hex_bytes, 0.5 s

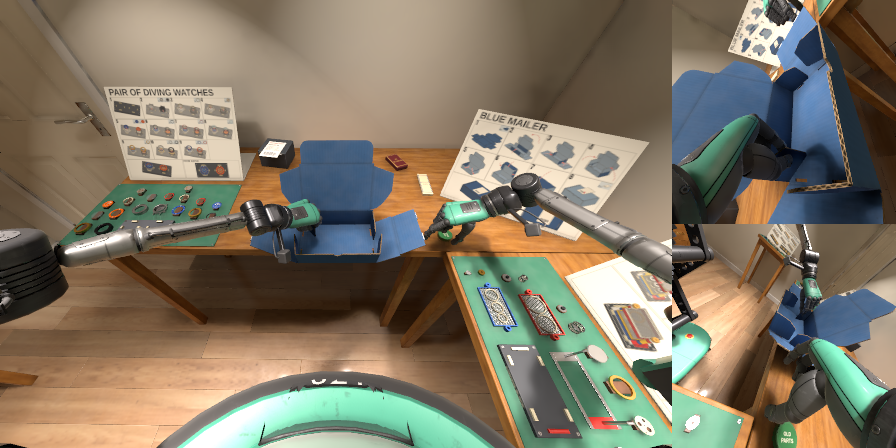R 296 504 387, -18 98 1, -98 -18 7, 47, tips 15 4 124, 15 89 125, 6 43 75, -10 40 66, -22 39 60. L -77 525 447, 0 91 42, -89 18 -41, 0, tips 15 -43 123, 16 -55 125, 6 -45 63, -10 -43 56, -22 -42 51. Base. Head 0 48. Camera 1448, 0 75 66, 100 0 0

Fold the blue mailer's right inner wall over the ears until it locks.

7C9AE26F39227F281B83E8018198008058137F9800800800800800800800800800800800800800800800FFF7FD8027F180D80C7E98008008008008008008008008008007FE800800800
